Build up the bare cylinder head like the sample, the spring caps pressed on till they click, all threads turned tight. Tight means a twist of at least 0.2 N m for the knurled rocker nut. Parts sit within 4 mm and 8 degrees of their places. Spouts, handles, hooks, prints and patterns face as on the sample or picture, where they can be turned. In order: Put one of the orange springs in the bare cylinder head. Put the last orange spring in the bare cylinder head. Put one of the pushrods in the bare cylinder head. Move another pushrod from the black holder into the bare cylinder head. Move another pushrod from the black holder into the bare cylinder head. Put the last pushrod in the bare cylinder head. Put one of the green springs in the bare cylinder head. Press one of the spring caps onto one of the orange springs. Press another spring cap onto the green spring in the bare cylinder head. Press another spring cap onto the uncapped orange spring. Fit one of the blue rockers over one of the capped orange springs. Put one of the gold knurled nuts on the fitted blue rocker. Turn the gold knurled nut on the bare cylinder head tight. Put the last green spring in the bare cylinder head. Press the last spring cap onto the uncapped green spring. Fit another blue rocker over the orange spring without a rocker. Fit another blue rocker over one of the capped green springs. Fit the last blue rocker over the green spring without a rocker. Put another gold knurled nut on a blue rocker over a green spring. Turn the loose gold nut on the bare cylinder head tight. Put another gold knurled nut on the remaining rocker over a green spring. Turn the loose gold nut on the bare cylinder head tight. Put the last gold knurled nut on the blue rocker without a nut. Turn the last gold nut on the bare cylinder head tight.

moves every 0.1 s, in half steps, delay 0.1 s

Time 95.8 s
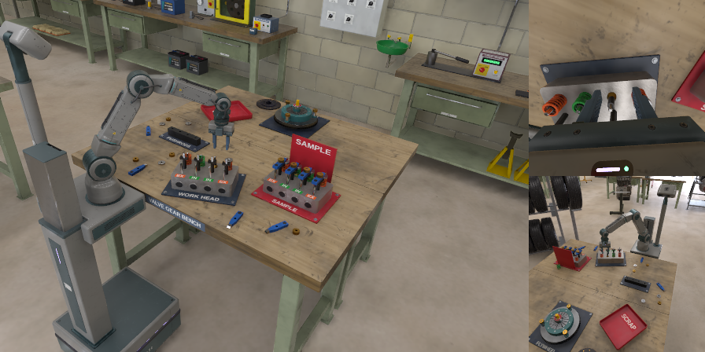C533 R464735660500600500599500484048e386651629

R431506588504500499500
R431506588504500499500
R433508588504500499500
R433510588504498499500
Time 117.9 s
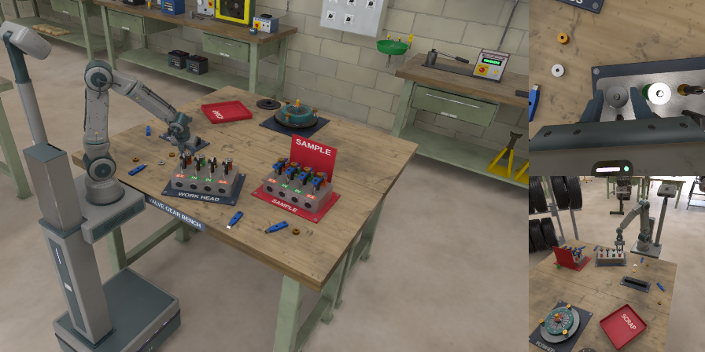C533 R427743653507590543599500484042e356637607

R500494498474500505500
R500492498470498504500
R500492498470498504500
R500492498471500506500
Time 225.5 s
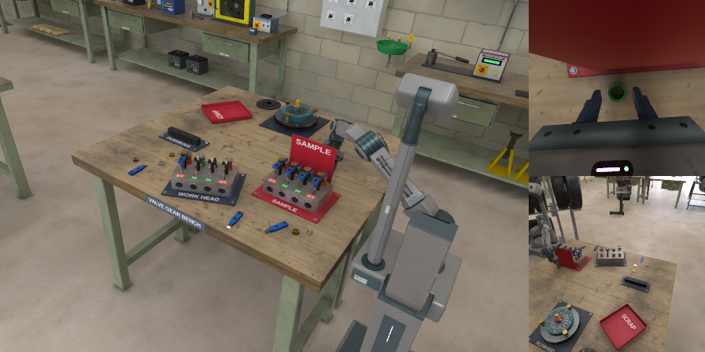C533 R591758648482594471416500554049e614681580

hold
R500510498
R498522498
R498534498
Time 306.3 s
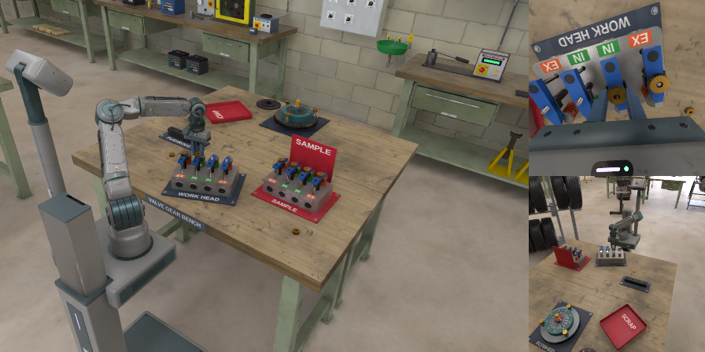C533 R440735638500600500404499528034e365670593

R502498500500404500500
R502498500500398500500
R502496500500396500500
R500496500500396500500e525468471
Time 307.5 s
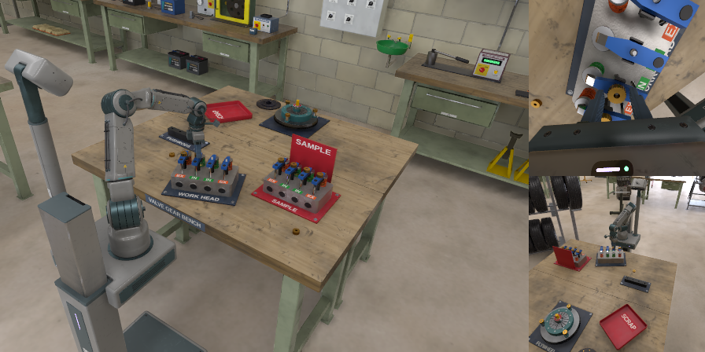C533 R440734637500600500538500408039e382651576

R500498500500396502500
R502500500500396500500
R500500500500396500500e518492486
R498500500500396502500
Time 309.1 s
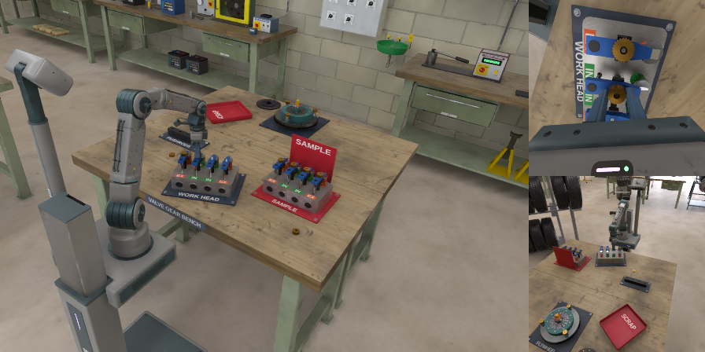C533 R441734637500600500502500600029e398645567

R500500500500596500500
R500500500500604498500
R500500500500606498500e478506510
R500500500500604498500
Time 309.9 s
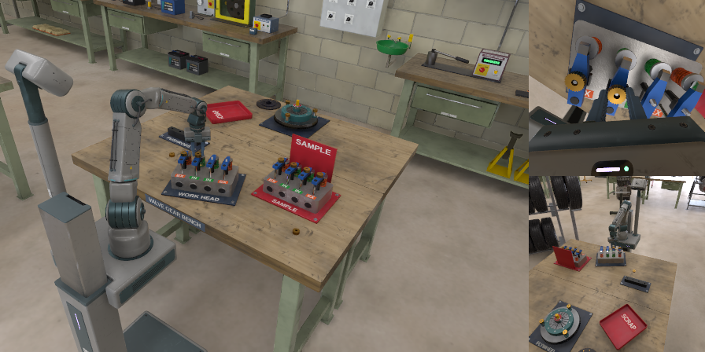C533 R441734637500600500599500514029e392647570

R500500500500604498500
R500500500500604498500
R500500500500604498500e471514520
R500500500498606498500
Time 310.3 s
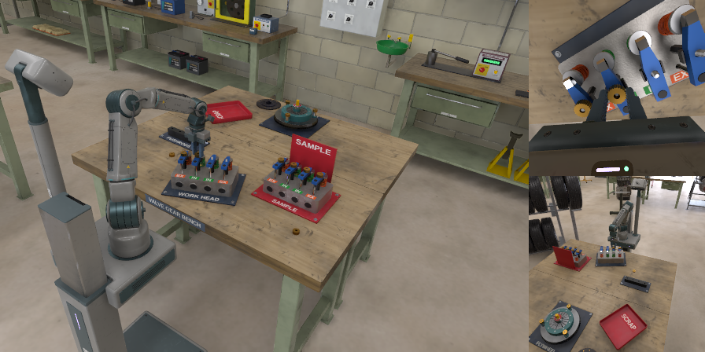C533 R441734637499600500579501439029e387649573

R500500500498606498500
R500500500500604498500
R500500500500604498500e466522525
R500500500500604498500
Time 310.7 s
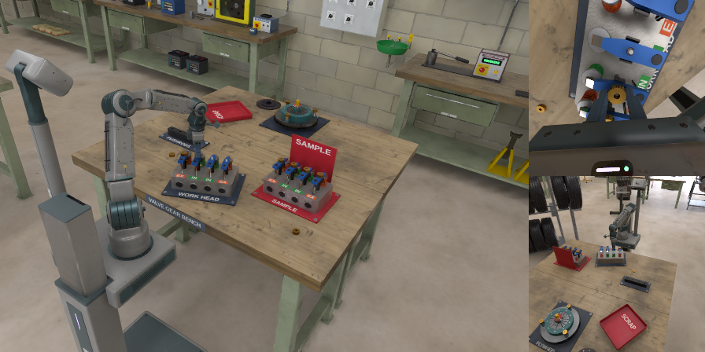C533 R441735637499600500512501401029e381652578

R500500500500604498500
R500500500500604498500e467530531
R500500500500606498500
R500500498500606498500
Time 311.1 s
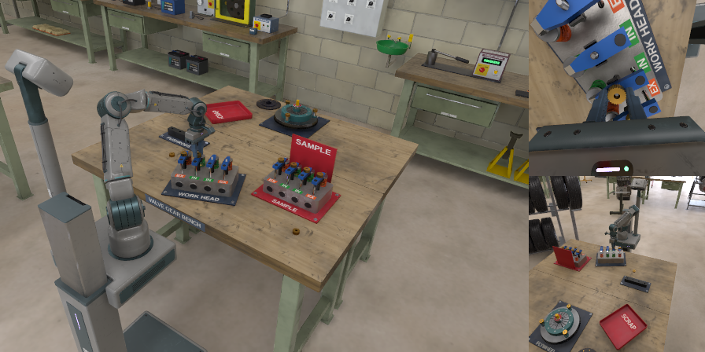C533 R441735637500600500438500422029e373658584

R500498500500604500500
R500498500500604500500e473540531
R500498500500604498500
R500498500500604498500
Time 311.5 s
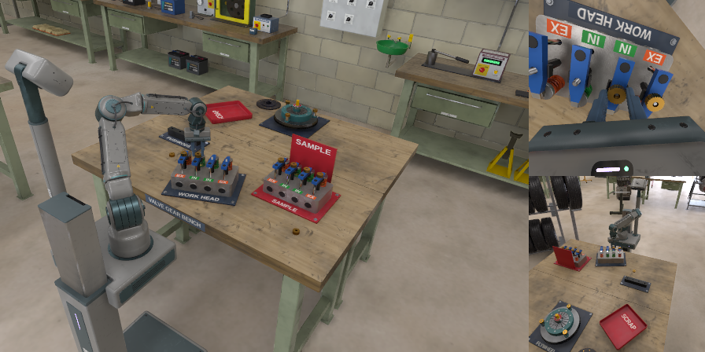C533 R440735637500600500401500489029e367666590

R500498500500602498500
R500498500500586498500
R500498500500566498500e487530519
R500498500500536498500
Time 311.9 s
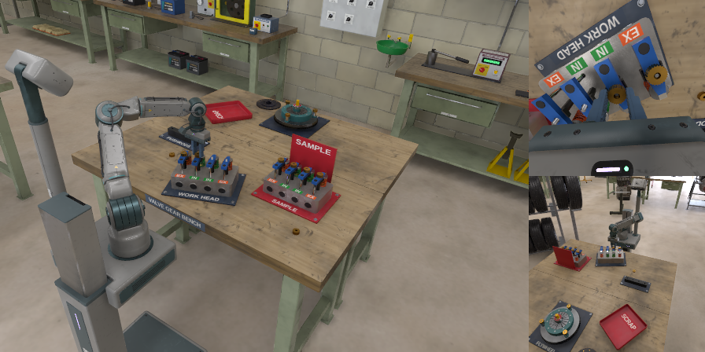C533 R441735637500600500419499559029e363673596

R500498500500512498500
hold
hold
R500498500500474500510
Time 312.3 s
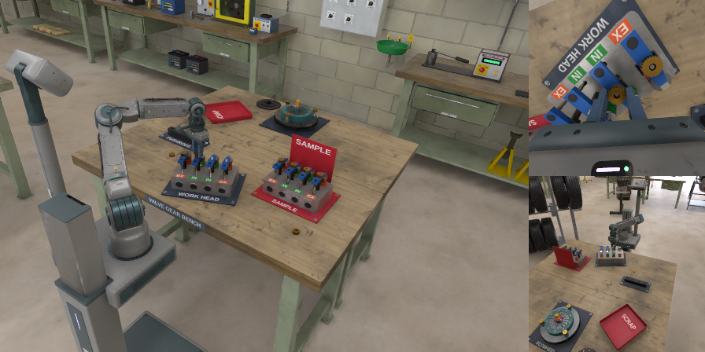C533 R441735637500600500430500571029e362676597

R500496498500446500500
R500496498500420500500
R500498500498404500500e516466479
R502498500498398500500
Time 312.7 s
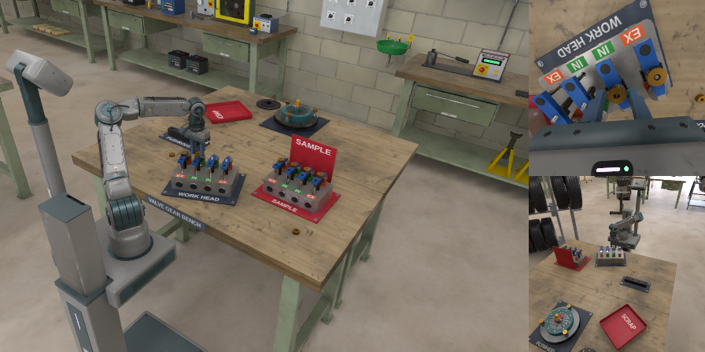C533 R440734637500600501409500542039e364671594

R500500500500396500500
R500500498500396502500e523464471
R500498498500396502500
R500500500500396502500
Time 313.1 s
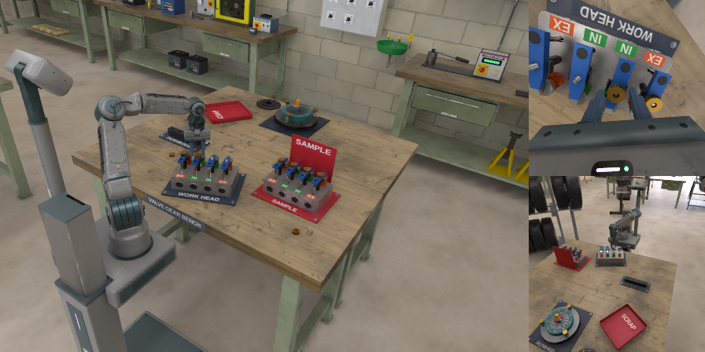C533 R440734637500600500406500466039e369663588

R502500500500396500500
R502498500500396500500e528474474
R500498500500396502500
R498500500500398502500
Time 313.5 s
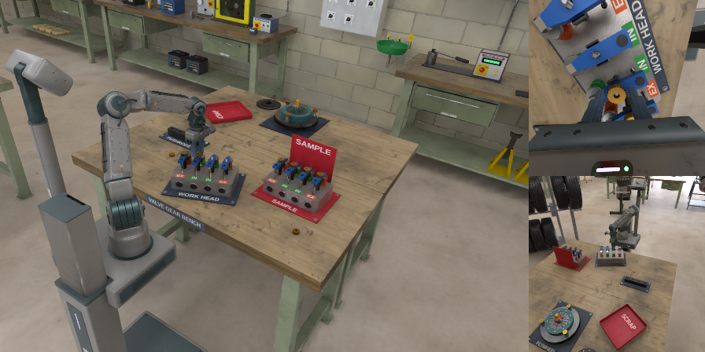C533 R441734637500600500458500409039e375656582

R500500498500398500500
R502500498500396500500e525484481
R500500500500396502500
R500500502500396502500
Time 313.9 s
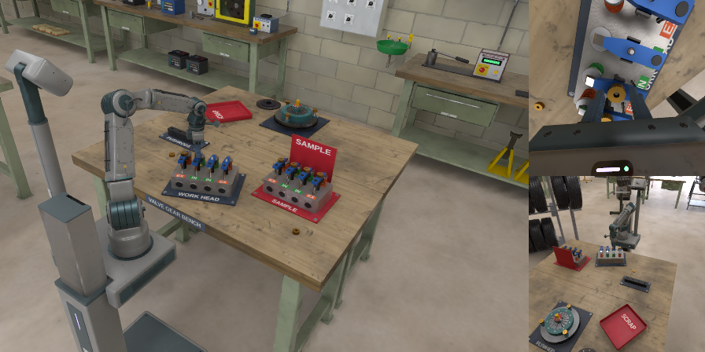C533 R441734637500600500535500406039e382651576

R502500500500396500500
R500500500500396500500
R498500500500398500500e520492488
R500500500500398500500
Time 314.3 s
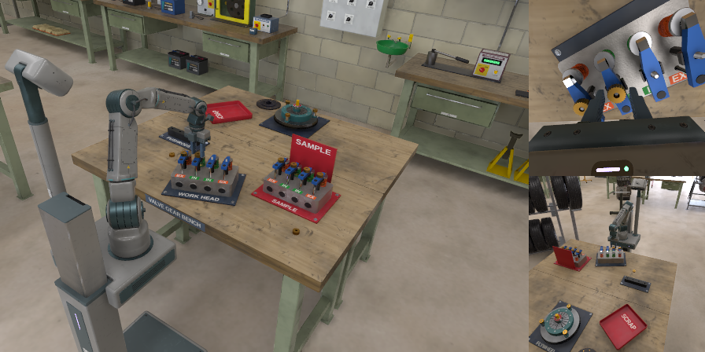C533 R440734637500600500591500459039e388648572

R500500500500396502500
R502500500498396502500
R502500500500396500500e515496491
R500500500500396500500
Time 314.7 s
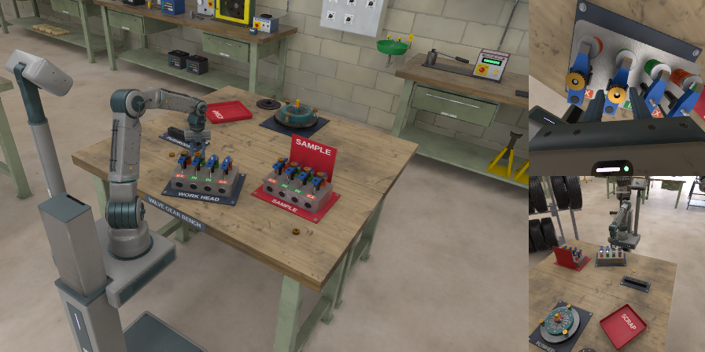C533 R441734637500600500594500535039e393647570

R498502498500396502500
R500502498500396502500
R500502500500400500500
R500500500500414500500
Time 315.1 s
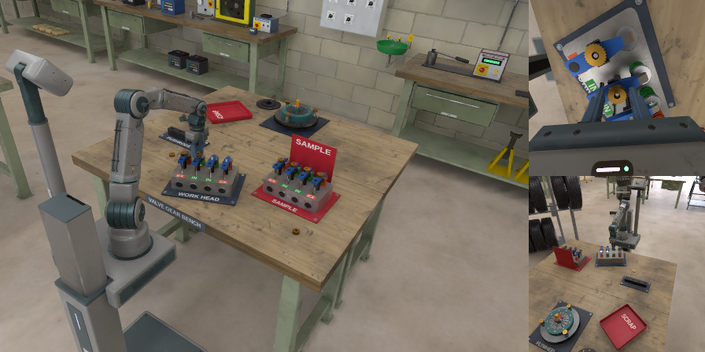C533 R441734637500600500541500591039e397646567

R500502500500440500487
R500502500500490500500
R500500500500540500500e489502506
R500500500500576500500
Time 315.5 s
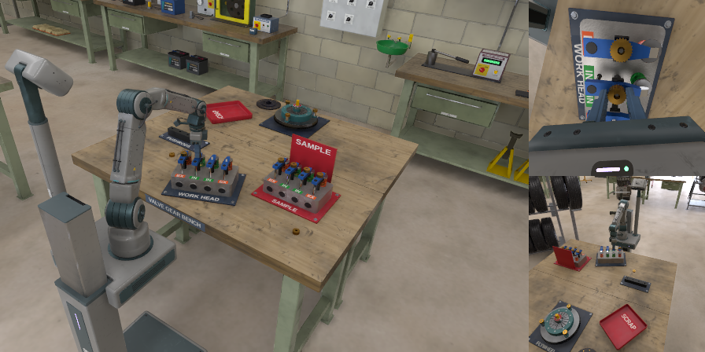C533 R440735637500600500506500600029e398645567

R500500500500596500500
R500500500500604498496
R500500500500604498500e478504512
R500500498500604498500
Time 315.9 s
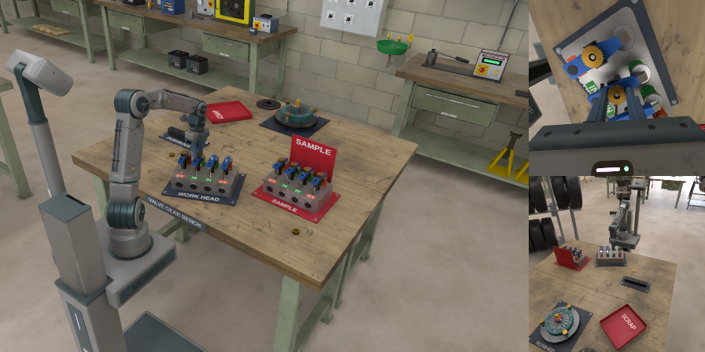C533 R440735637500600500563500578029e396646568

R500500498500606498500
R500500498500606498500
R500500498500604498500e476508513
R500500498500604498500
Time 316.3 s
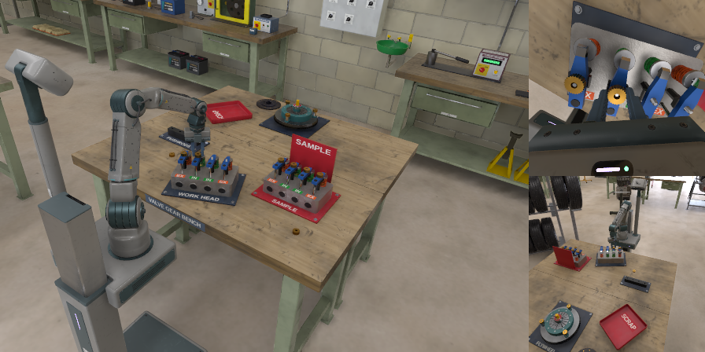C533 R441735638500600500600500509028e391647571

R500500498500604498500
R500500498500606498500e472512515
R500500498500606498500
R500500498500604498500
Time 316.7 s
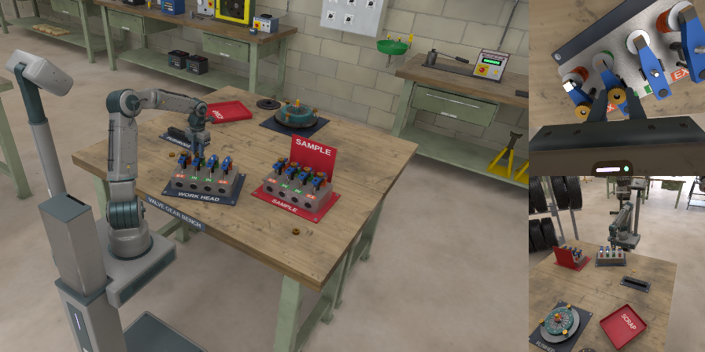C533 R441735637499600500576501435028e386649574

R500500498500604498500e468516522
R500500498498604498500
R500500498498604498500
R500500498500606498500
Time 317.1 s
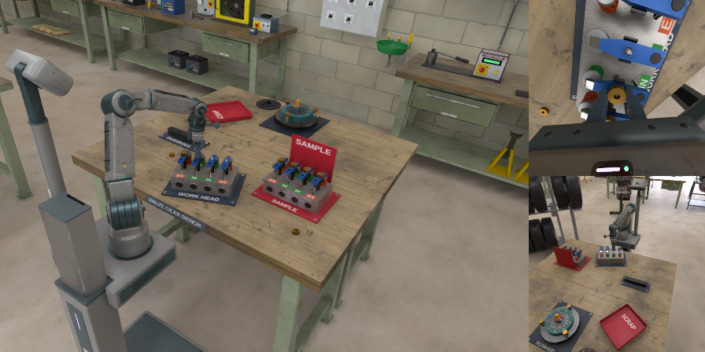C533 R441735637499600500508500400028e380653578

R500500500500606498500e465530529
R500500500498604498500
R500500500500604498500
R500500500500604498500
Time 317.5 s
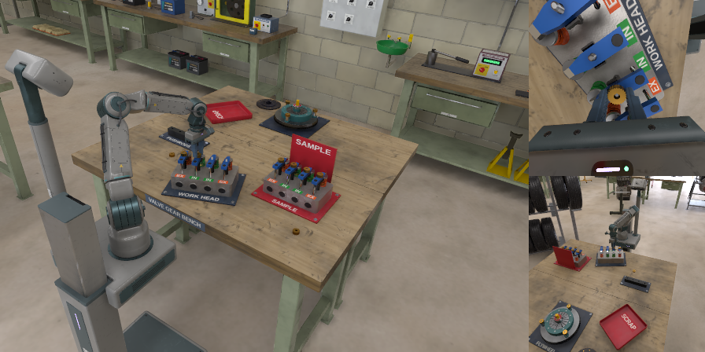C533 R441735637500600500434500425028e373658584

R500500500500604500500e469538532
R500500500500606498500
R500500500500606498500
R500500500500604498500
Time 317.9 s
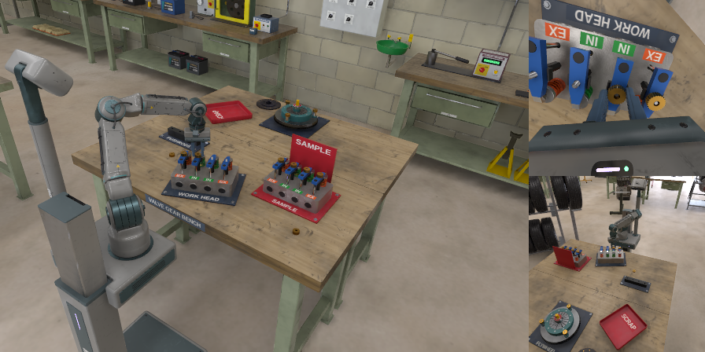C533 R441735637500600500400500494028e367666591

R500500500500600498500
R500498500500586498500e482538526
R500498500500566498500
R500498500500536498500
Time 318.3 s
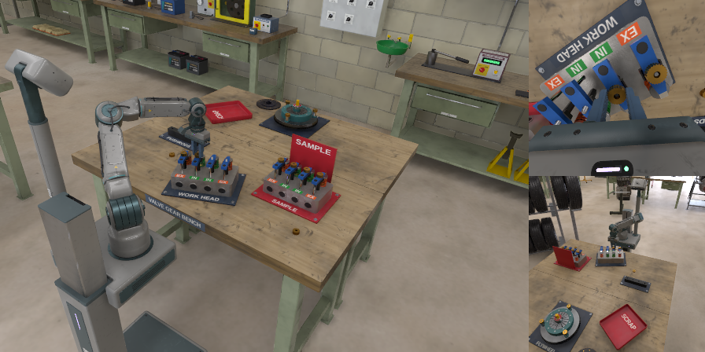C533 R440735637499600500422499562028e363674596

R500498500500512498500
hold
hold
R500498500500474500511
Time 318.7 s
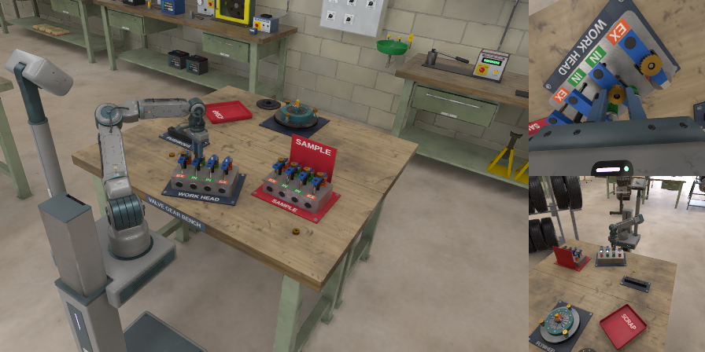C533 R440735637500600500433500574028e362676598

R500498500500446500500
R502496500500420498500
R502498500500404500500e514466475
R500498498500396500500
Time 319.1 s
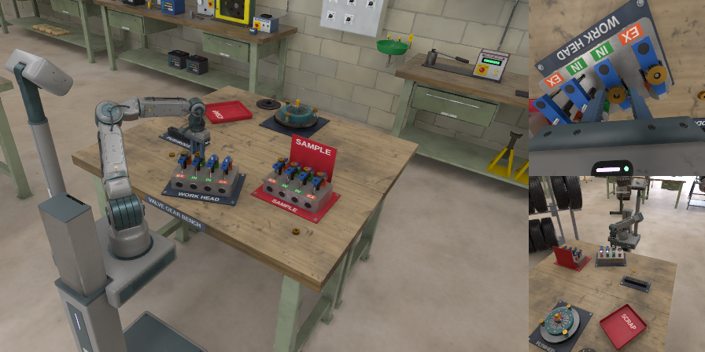C533 R441735638500600500407500537039e365670593

R500498500500396500500
R500498500500396502500
R502498500500396502500e525466473
R502500498500396500500
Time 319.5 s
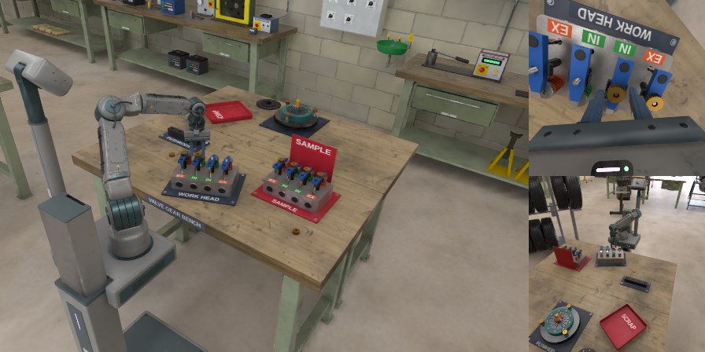C533 R440734637500600500405500469039e369663588

R500500498500396500500
R500500500500396500500
R500500500500396502500e530476476
R498500500498394502500
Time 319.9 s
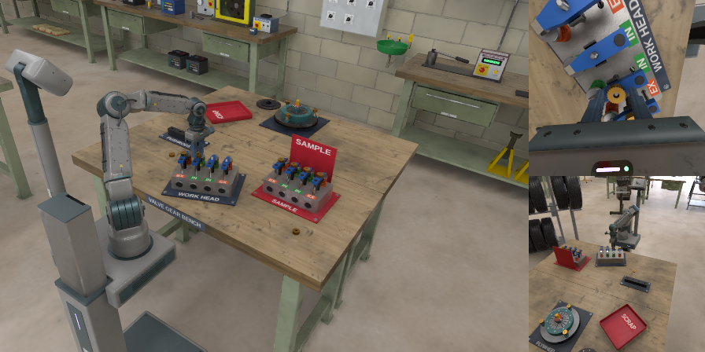C533 R441734637500600500455500411039e375656582

R500500500500394500500
R502498500500396500500
R500498498500396502500e527484481
R500500500500396502500
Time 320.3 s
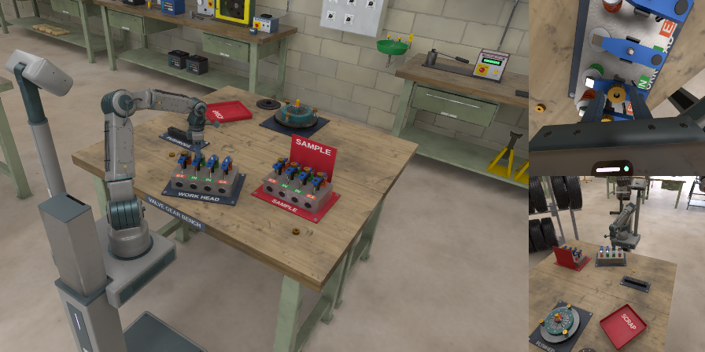C533 R441734637500600500532500405039e382651577

R500502500500396500500
R502500500500396500500
R500498500500396502500e522492488
R500500500500396502500
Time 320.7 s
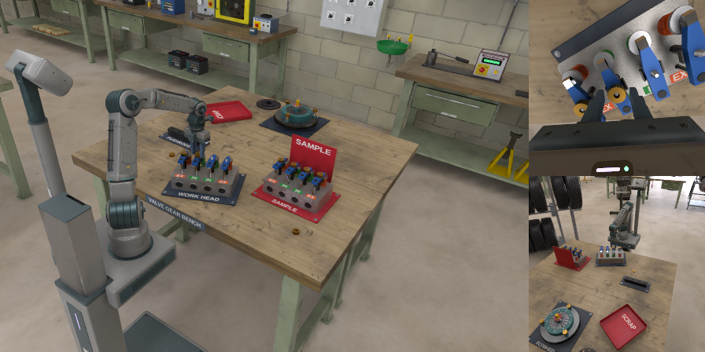C533 R441734637500600500590500456039e388648572

R500500500500396500500
R500500500500396500500
R500500500500396500500
R500502500500396502500e515496491
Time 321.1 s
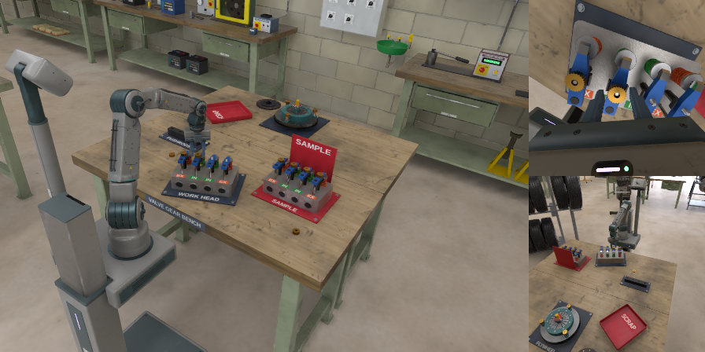C533 R440734637500600500591500542039e394646569

R500502498498396502500
R500502500500394500500
R500502500500398500500
R500502498500414500500
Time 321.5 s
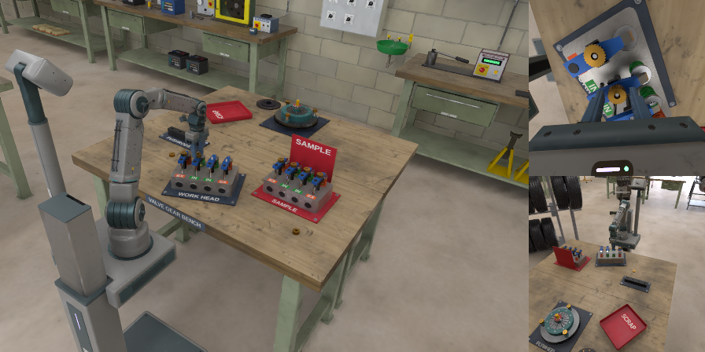C533 R440735637500600500542500591039e396646568

R500500500500440502486
R500500502500490500500
R502500500500540500500
R502500500500576500500e483504509
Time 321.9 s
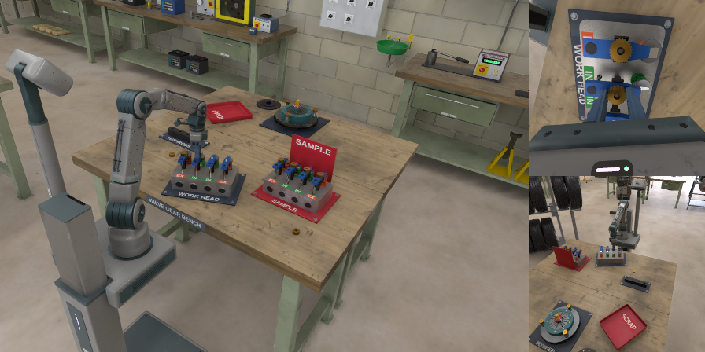C533 R440735637500600500503500600029e399645567

R502500500500596498500
R502500500500604498500
R500500498500606498500
R500500498500606498500
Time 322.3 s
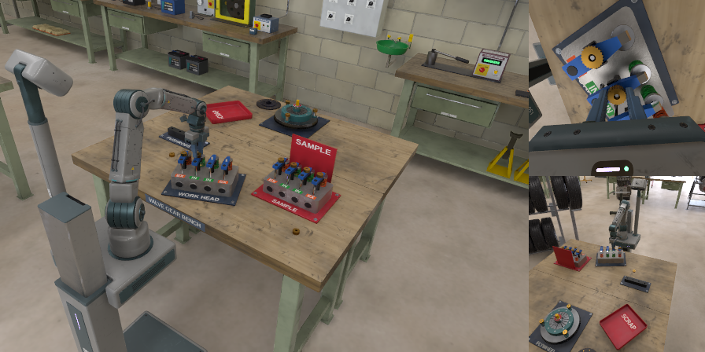C533 R440735637500600500564500577029e395646569

R500500498500604498500e476506513
R500500498500604498500
R500500498500606498500
R500500498500606498500
